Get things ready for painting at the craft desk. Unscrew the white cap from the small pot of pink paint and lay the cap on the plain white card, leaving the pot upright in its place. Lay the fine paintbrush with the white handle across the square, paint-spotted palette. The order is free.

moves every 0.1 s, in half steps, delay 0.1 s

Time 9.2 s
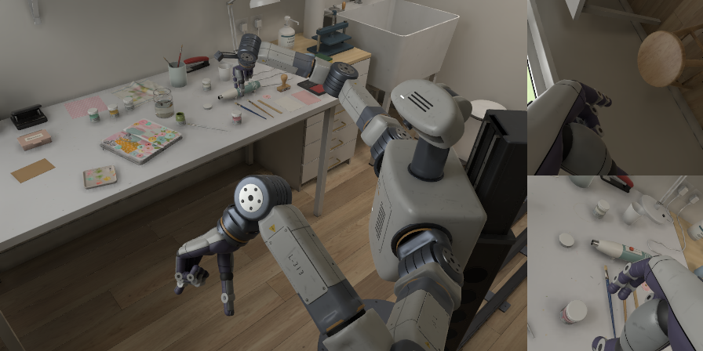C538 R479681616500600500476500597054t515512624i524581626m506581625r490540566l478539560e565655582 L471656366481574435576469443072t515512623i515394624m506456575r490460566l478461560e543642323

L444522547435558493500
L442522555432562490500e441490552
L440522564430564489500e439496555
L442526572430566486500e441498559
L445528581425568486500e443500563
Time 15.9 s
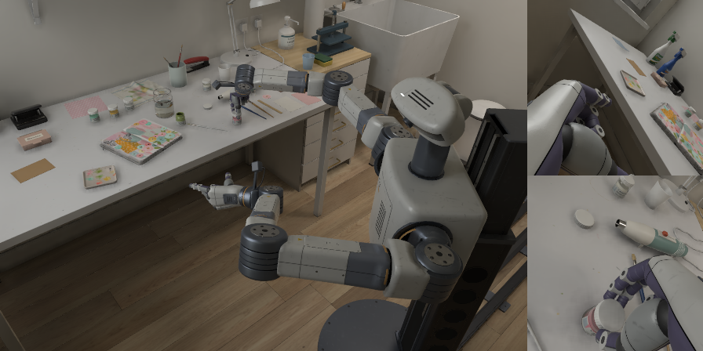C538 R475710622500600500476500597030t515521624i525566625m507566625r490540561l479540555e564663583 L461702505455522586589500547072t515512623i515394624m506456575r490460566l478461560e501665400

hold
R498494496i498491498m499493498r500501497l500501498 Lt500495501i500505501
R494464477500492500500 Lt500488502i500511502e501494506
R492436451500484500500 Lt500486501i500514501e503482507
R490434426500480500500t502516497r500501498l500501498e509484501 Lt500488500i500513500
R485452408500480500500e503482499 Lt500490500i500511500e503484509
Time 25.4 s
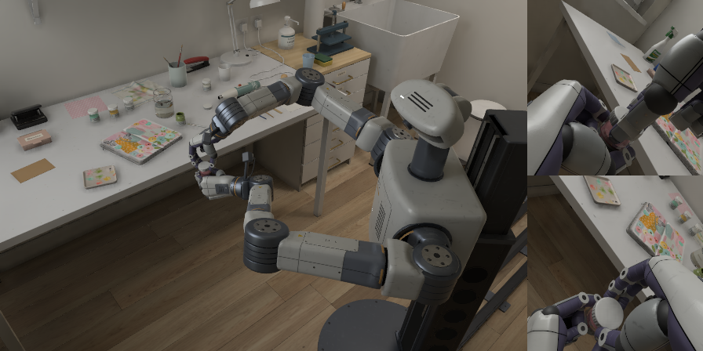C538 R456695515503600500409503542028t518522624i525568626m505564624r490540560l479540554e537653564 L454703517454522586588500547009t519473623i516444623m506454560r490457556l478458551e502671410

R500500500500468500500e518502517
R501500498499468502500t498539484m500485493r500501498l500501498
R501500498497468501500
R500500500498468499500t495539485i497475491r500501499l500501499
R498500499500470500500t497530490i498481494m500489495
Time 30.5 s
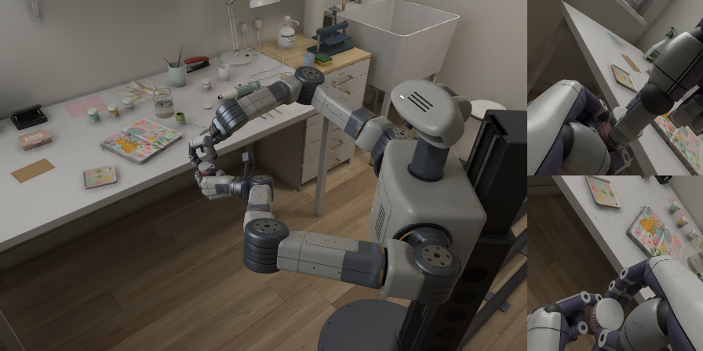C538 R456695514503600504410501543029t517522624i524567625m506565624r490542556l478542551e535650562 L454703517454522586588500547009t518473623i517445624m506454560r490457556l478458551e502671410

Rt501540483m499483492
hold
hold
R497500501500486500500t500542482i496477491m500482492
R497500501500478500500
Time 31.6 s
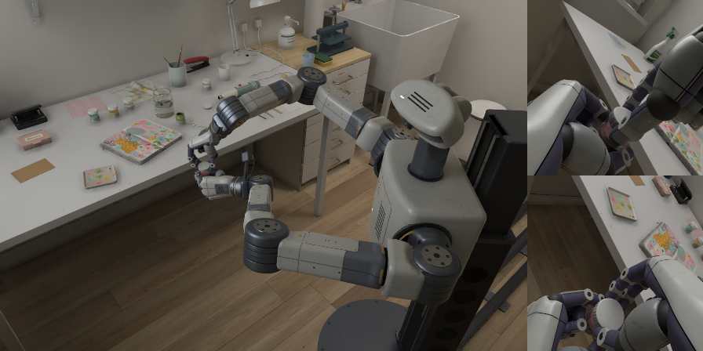C538 R455695514504600504404502528028t519522624i523567625m504563624r490543556l478542551e537652564 L454703517454522586588499548009t518473623i517444624m506454560r490457556l478458551e502671410

R496500499500478500500m501482491
R496500502499482502500
hold
Rt494545479m501484492
hold
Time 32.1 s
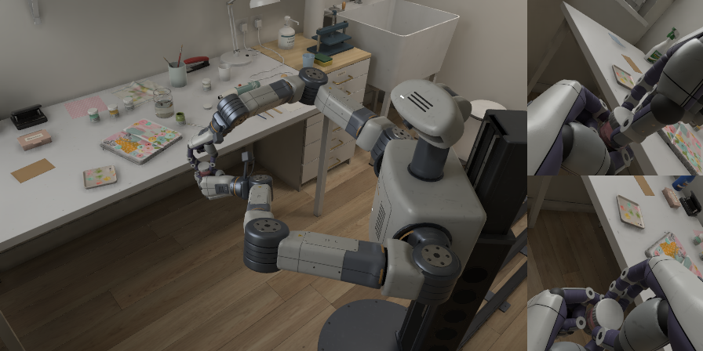C538 R455695514503600503402503519028t520521624i523566625m504562624r490543556l478542551e538653566 L454703517453522585588499548009t517473623i517444624m506454560r490457556l478458551e502671411

R497500501500496500500t494547478i497476490
R497500501500486500500
R494500501500478500500t493547477i497475490m500483492
R494500501500482500500
hold
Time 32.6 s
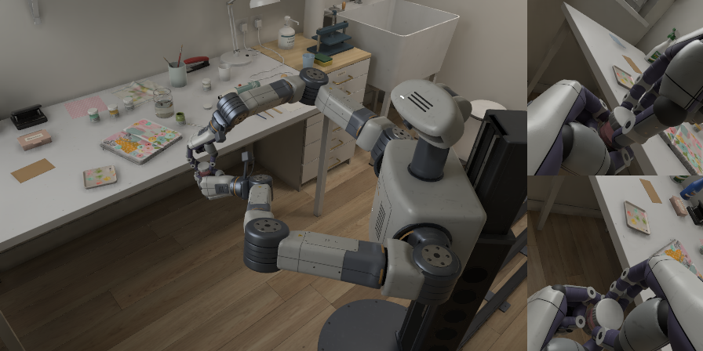C538 R455695514504600503401503510028t520522624i522566625m505562624r490543556l478542551e539653567 L453703517453522585587500549009t517473623i517444624m506454560r490457556l478458551e502671411

Rt491547477
hold
R499500502500494500500
R498500503500484500500
R496500502500476500500
R496500502499482502500
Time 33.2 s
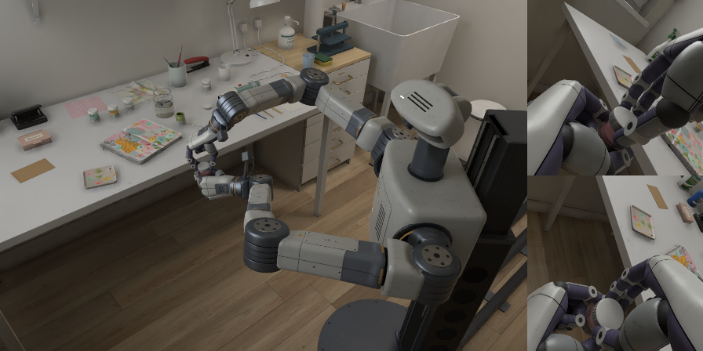C538 R455695514504600504400504503027t521522624i522566625m504562624r490543556l478542551e540654567 L453703517452523585587499549009t517473623i517444624m506454560r490457556l478458551e502671411

hold
hold
R497500501500484500500
R497500501500474500500
R498500503500478500500
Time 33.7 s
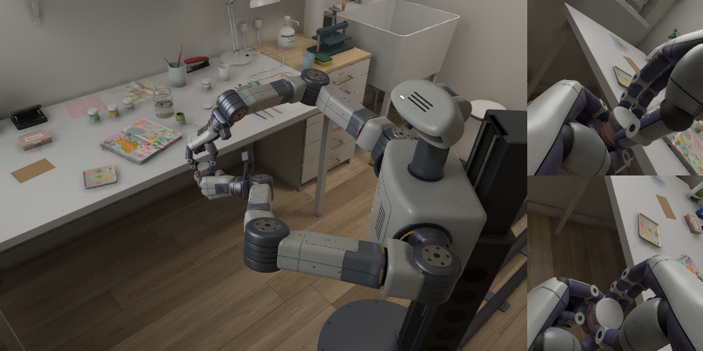C538 R455695514504600503400504491027t523522624i522567625m504561624r490543556l478542551e541655568 L453703517452523585587500549009t518473623i517444624m506454559r490457556l478458551e502671411

hold
hold
R497500501
R497500501500494500500
R497500501500484500500
R497500501500476500500
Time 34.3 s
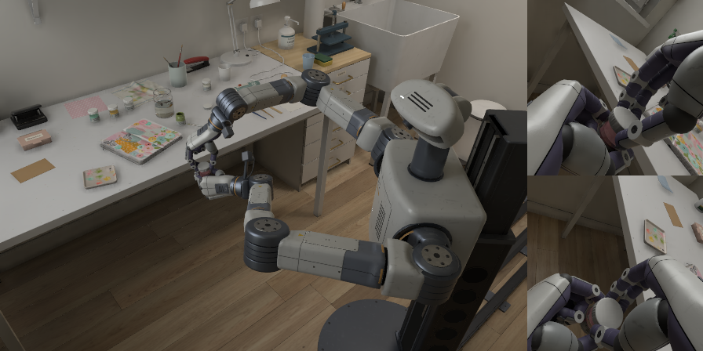C538 R455695514504600503401504487027t523522624i522567625m504561624r490543556l478542551e541656569 L453703517452523585587500549009t518473623i517444623m506455559r490457556l478458551e502671411

R496500502499480502500
hold
hold
hold
R497500501500482500500
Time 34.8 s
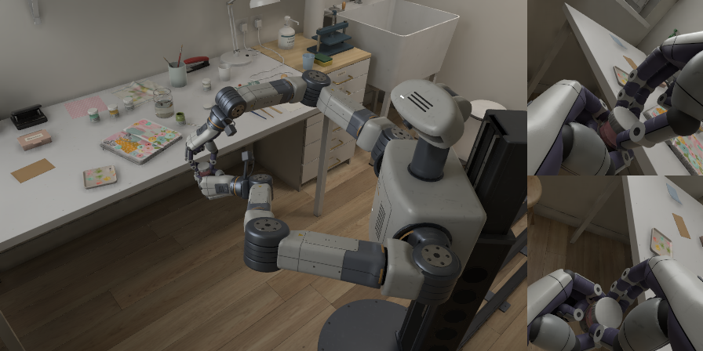C538 R455695514503600503402504479026t525522624i522567625m504560624r490543556l478542551e541656569 L453703517452523585587500549008t518473623i517445623m506455558r490457556l478458551e503671411

R497500501500472500500
R497500501500478500500
Rt486547477i499474489
hold
R498500499 Lt497454474i508541471
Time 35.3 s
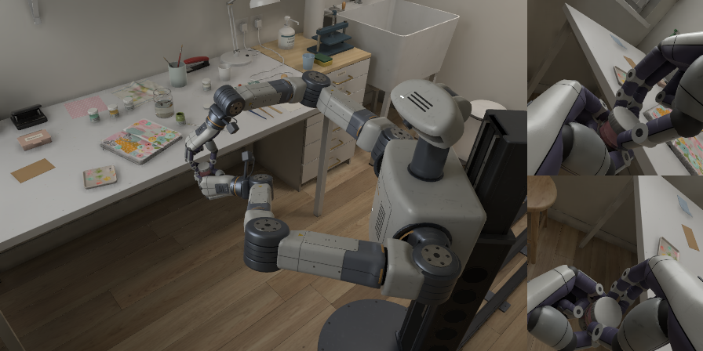C538 R454695514504600503405505468025t528523623i524567625m504559623r490543556l478542551e541657569 L453703517452523585587500549008t518473623i517445623m506455558r490457556l478458551e503671411

R498500499500492500500i496476491m501487493
R497500501500484500500
R497500501500476500500i494478491
R497500501500478500500
hold
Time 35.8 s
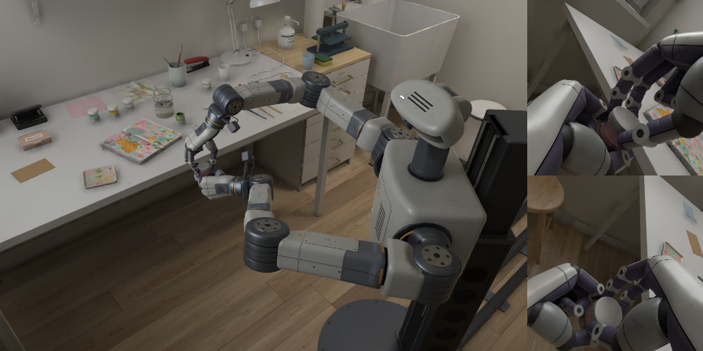C538 R454695514504600504408505460024t529524623i528567625m504559624r490543556l478542551e541658569 L453703517452523585587499549008t517473623i517445623m506455558r490457556l478458551e502671411

hold
hold
R497500501500488500500t483545478i494476491m502486492
hold
R497500501499490502500
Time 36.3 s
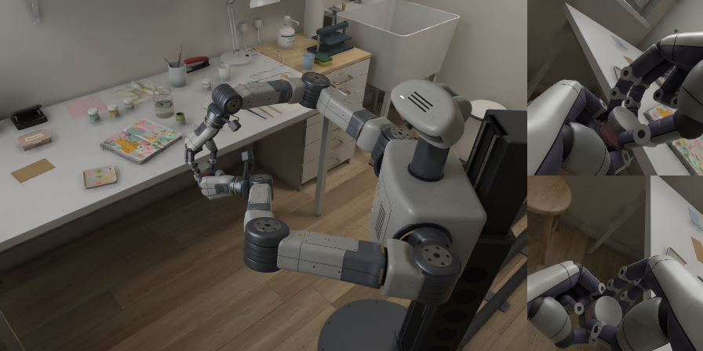C538 R454695515504600504410505456024t531524623i527567625m505559623r490543556l478542551e541658569 L453703517452523585587499549008t517473623i517445623m506455558r490457556l478458551e502671411

Rt482545478m500488493
R498500499500494500500
R498500499
Rt487537486i495482494m501490495
Rt494512498i498494499m501497499
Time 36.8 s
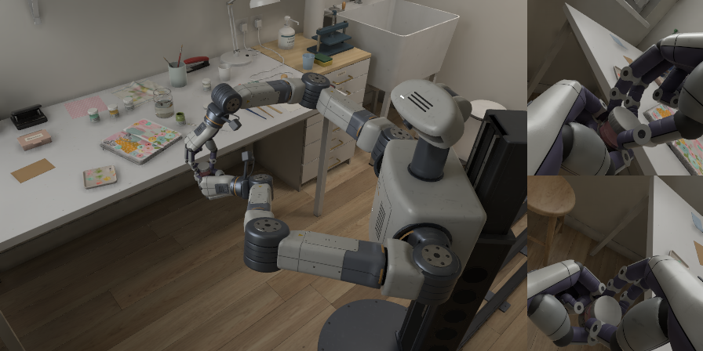C538 R454695514504600503411505455023t532525623i527567625m504559623r490543556l478542551e541659570 L453703516452523585587499549008t517473623i517445623m506455558r490457556l478458551e502671411

Rt500498500i501501500m500501500
Rt498496500i501503500m500504500
Rt496495500i501505500m500507501
Rt492489501i500514500m501519502r500498504l501498502
Rt484491502i500515500r500499504l501497503
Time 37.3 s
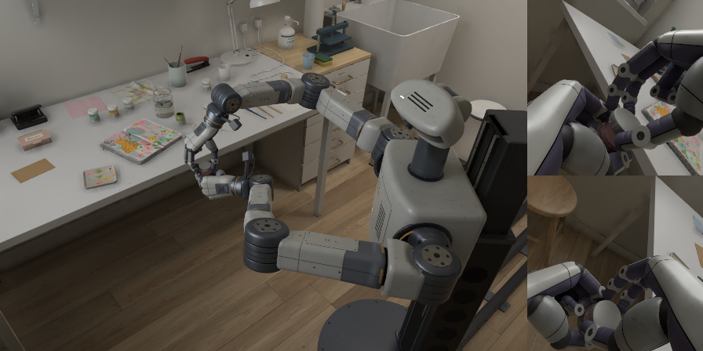C538 R454695514503600504412505453034t535518623i527570625m504563624r490543556l478542551e541659569 L454703517454523586588499547009t515474623i517445623m506454560r490457556l478458551e502671410

Rt482494501i498513500m502512501r500498507l500498505 Li507540472
R500500500t484499500i497501500
Rt486502499i497497500r500500503l500500502
Rt490503499i498496500r500500502l501500502 Lt504452474i507538473
Rt500504500r500500502
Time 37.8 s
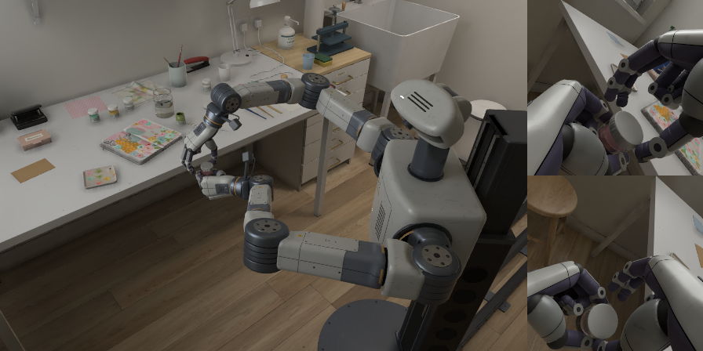C538 R454695514503600504412505453054t510510624i524581625m506579625r490541564l478539557e541659569 L454703517454522586588500547010t510475623i518447623m506454560r490457556l478458551e502671410

Rt506503501l500500502
Rt507502501i500499500r500500501
Rt506503501r500500501l500500501
R501500498t506503500 Lt508451475i507537474
R511496498t506504500
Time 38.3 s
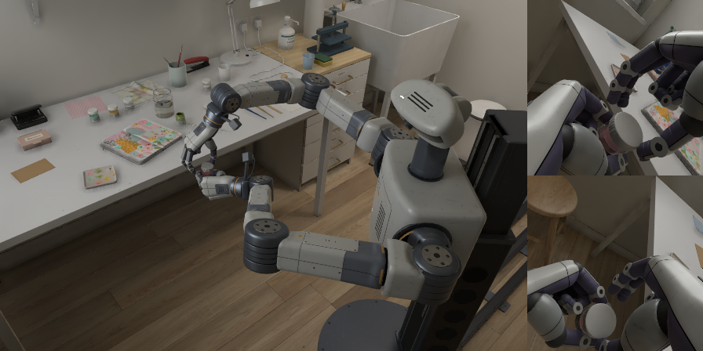C538 R454695515503600504412505453052t512512624i523579625m506579625r490540566l478539559e541659569 L454703517454522586588500547010t509475623i518447623m506454560r490457556l478458551e502671410

R518492498500508500500
R516492498502540501500
R507498500503576502500 Lt509451474
R501498498504596505500t498499500
R498500499504600505500
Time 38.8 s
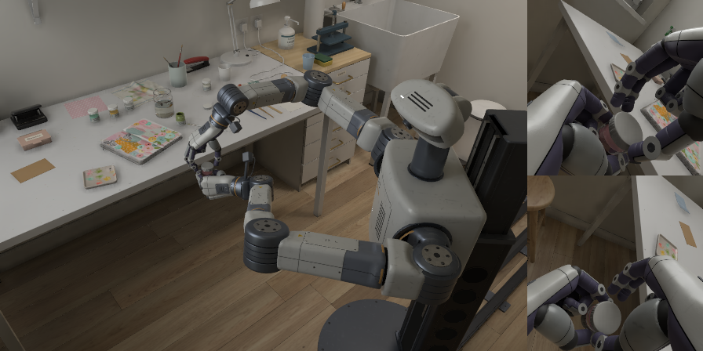C538 R457694514504600504401504488048t518516624i523579625m506579625r490540566l479539559e541655569 L454703517454522586588500547010t510475623i518447624m506454560r490457556l478458551e502671410

R498500499502600504500 Lt510451474
R500500500503592507500
R507498500499558516500
R516498501495522526500
R515500503497504519500t499500500e522502522 Lt510451473
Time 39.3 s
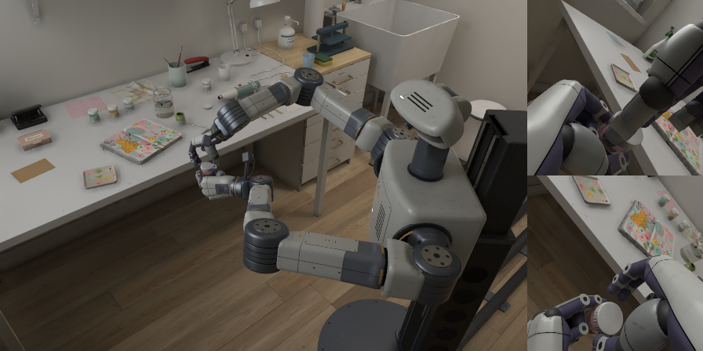C538 R457694514496600502417495556050t516515624i523579625m506579625r490540566l479539559e536652564 L454703517454522586588500547010t511475623i518446624m506454560r490457556l478458551e502671410

Re511496509
hold
hold
R496506499501500496500
R493510500502500494500
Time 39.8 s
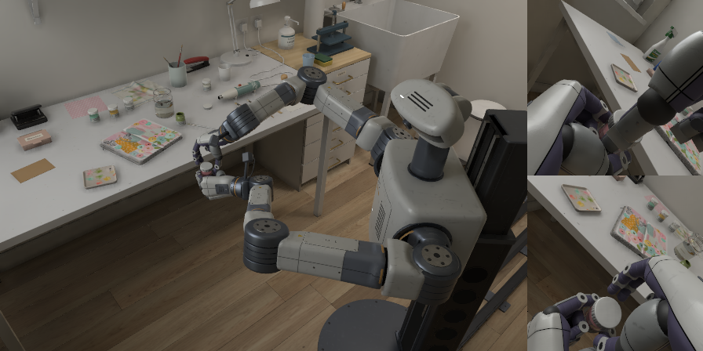C538 R458694514490599501418491556049t515515624i523579625m506579625r490540566l479539559e537652564 L454703517454522586588500547010t513475623i518446624m506454560r490457556l478458551e502671410

Rt500505500i500495500m500495500 Lt509451473
hold
R500500500t500505500i500495500m500495500
Rt500504500i500495500m500495500
Rt500504500i500495500m500495500
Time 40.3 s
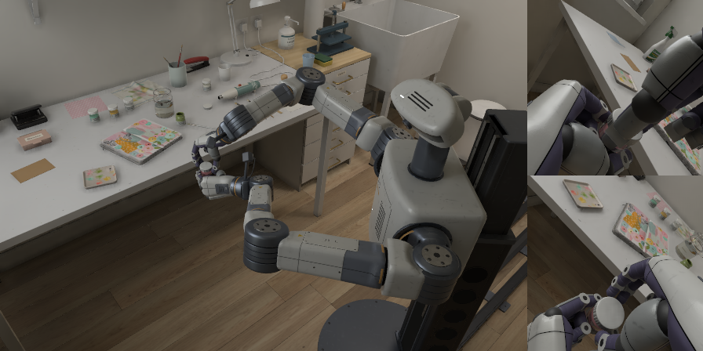C538 R458695514492600502417493556039t515520624i523574625m506573625r490540566l479539559e536652563 L454703517454522586588500547010t515475623i517446624m506454560r490457556l478458551e502671410

Rt500504500i500495500m500495500
Rt500499500i500495500m500495500
Rt500501500i500499500m500499500
Rt501516496i499493498m500494497r500500498l500500499
Rt503531490i498486496m500488495r500500497l501501498
Rt504539485i498481494m499483493l501501497
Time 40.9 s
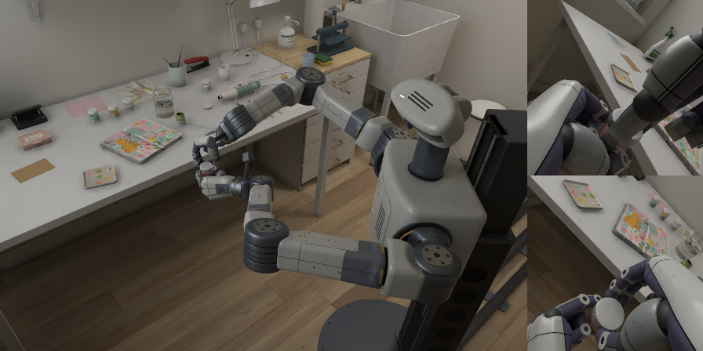C538 R457695514492600502417493556032t515522624i524569626m506568625r490540566l478539559e536652563 L454703517454522586588500547010t515475623i517446624m506454560r490457556l478458551e502671410

Ri498480493r500500497 Lt508451473i508537475
Rt505537485i497479493m499482493r500500497l500500498
Rm500483493r500500497l500500498
Ri497479493r500500497l500500498
hold
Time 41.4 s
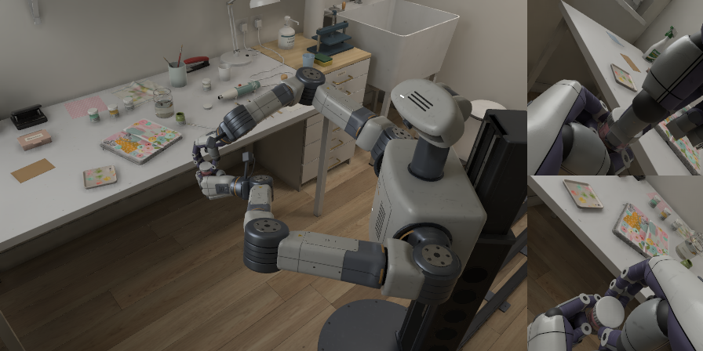C538 R458695514492600502417493556028t514525624i524569625m505567625r490540560l479540555e536652563 L454703517454522586588500547010t517474623i517446624m506454560r490457556l478458551e502671410

Rt506537485r500501497l500501498
R500500500500494500500
R500500500502484501500t506538484i497478492l500501498
R500500500502482501500r499501499
hold
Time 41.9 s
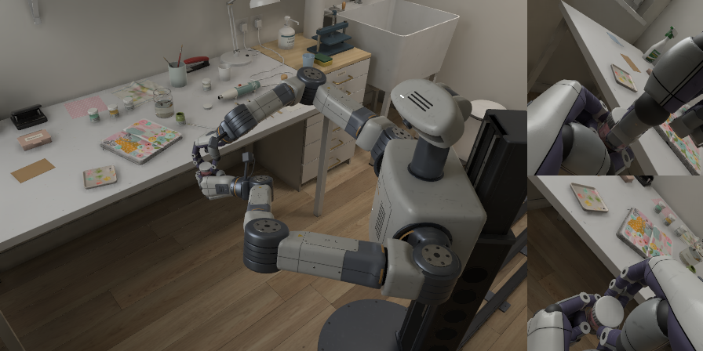C538 R457695514492600502413492549028t516525624i525569625m506566624r490541557l478541552e537652565 L454703517454522586588500547009t517474623i517446624m506454560r490457556l478458551e502671410

R500500500500496500500
Rr500501499l500501499
hold
R498500499500494500500t503540483i496476492m500483493r500501499
R497500501503482499500
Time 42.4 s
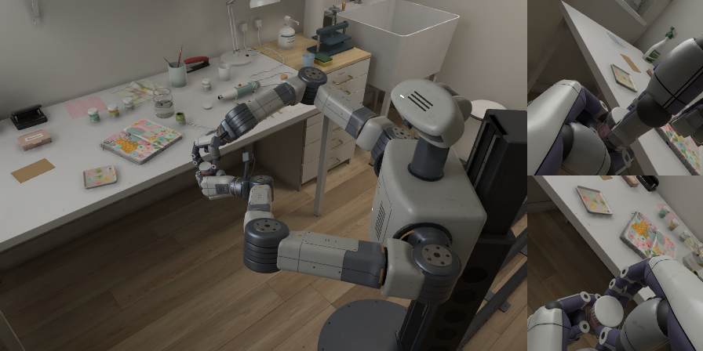C538 R457695514492600502412492547028t517525624i525569625m506566624r490543556l478542551e538652565 L454703517454522586588500547009t518474623i517446624m506454560r490457556l478458551e502671410

R497500501503480499500t503540482
hold
Ri497475491
hold
hold
R498502499500486500500t500542481i497474490m499482492
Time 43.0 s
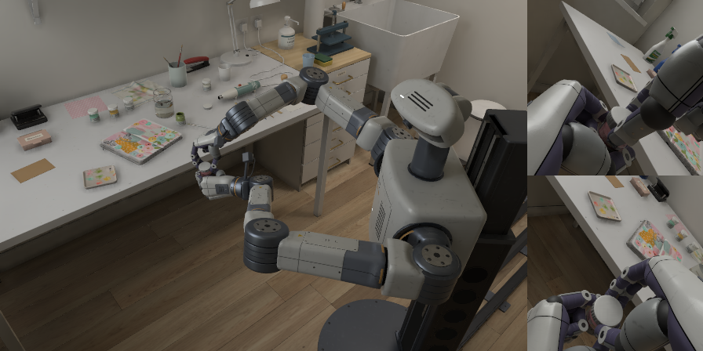C538 R457695514493600503408492538028t518525624i524570626m506566624r490543556l478542550e539653567 L454703517454522586588500547009t519474623i517445624m506454560r490457556l478458551e502671410

R496502499502478501500 Lt504452474i509539474
R497500501502482501500
hold
Lt502453474i509540473
Rt498543480
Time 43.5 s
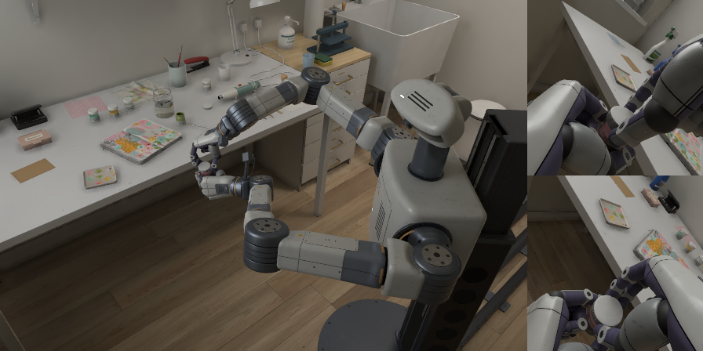C538 R457695514493600502404492528028t519525624i523570626m505565624r490543556l478542550e541654568 L454703517454522586588500548009t519473623i517445624m506454560r490457556l478458551e502671411

R498502499499496502500i497473490
R498502499500488500500t498544479
R498500499502478501500t497545479m501483492
R496500499502482501500
hold
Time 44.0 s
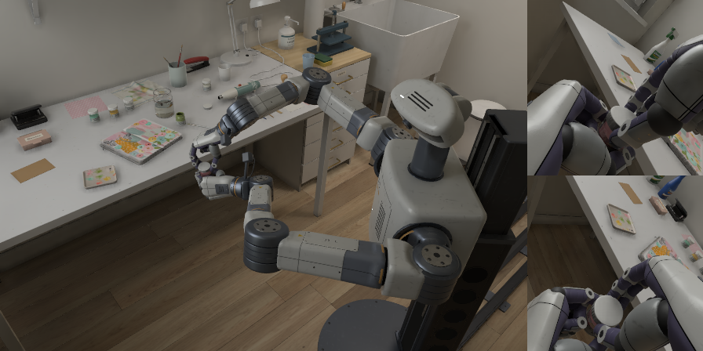C538 R456695514493600502402492519028t520524624i521570625m506565624r490543556l478542550e542654569 L454703517453522586588500548009t519473623i517445624m506454560r490457556l478458551e502671411

Rt495545478
hold
R500500500499496502500t495546477i500472489m499482492
R498502499502486501500
R497502498502478501500t494547476 Lt501453474
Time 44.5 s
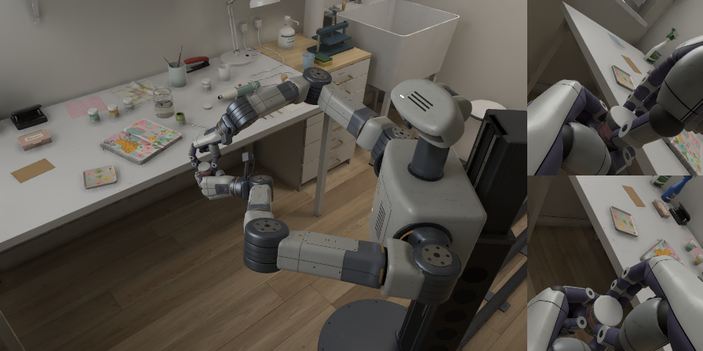C538 R456695514493600502401492515027t520524624i525569626m505564624r490543556l478542550e542655570 L454703517453522585588500548008t520473623i517445624m506454559r490457556l478458551e502671411

R497500498502482501500
R497500501
hold
hold
R498500499502484501500t493547476
R498500499502474501500 Lt500454474i509540472
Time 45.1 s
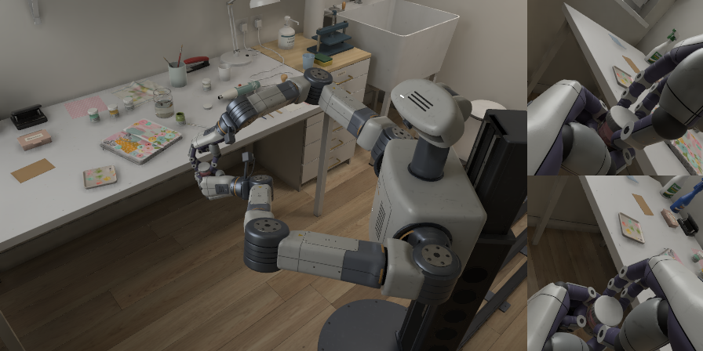C538 R456695514493600502401493509027t520525624i527569626m504563624r490543556l478542550e543655570 L454703517452522585587500549008t520473623i517445624m506454559r490457556l478458551e502671411

R498500499502480501500
hold
hold
R498500499502482501500
R498500499502474501500
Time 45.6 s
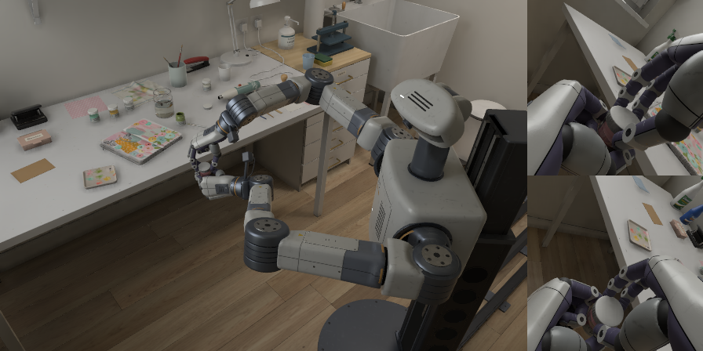C538 R456695514493600502400493498027t520524624i527569625m504564624r490543556l478542550e544656571 L454703517452522585587500549008t520473623i517445624m506455559r490457556l478458551e502671411

R498500499501478503500
Lt498454475i508540473
hold
R498502499
R498502499500494500500
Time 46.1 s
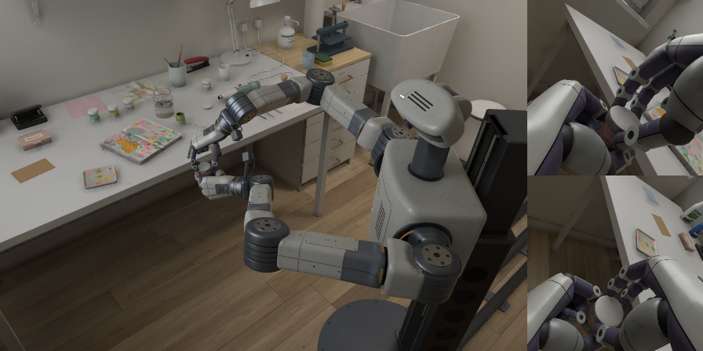C538 R456695514493600502401493488027t522524624i527569625m504563624r490543556l478542550e545656572 L453703517452522585587500549008t519473623i517445624m506455558r490457556l478458551e502671411

R498502499502484501500
R498500499502474501500
R498500499502478501500
hold
hold
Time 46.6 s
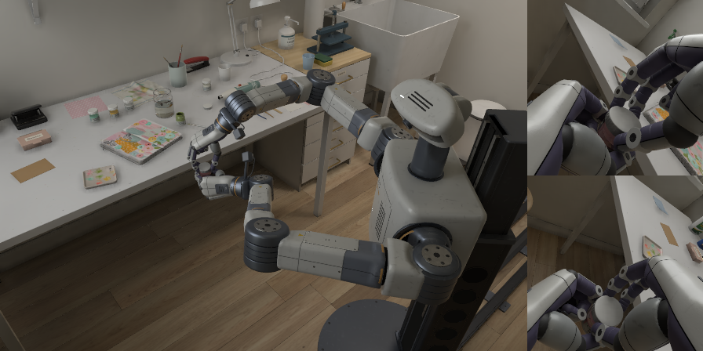C538 R456695514493600502403493478026t523524624i527569625m504563624r490543556l478542550e546657573 L453703517452522585587500549008t519473623i517446624m506454559r490457556l478458551e502671411

R498500499502484501500
R498500499502474501500
R498500499502478501500 Lt497453474
hold
hold
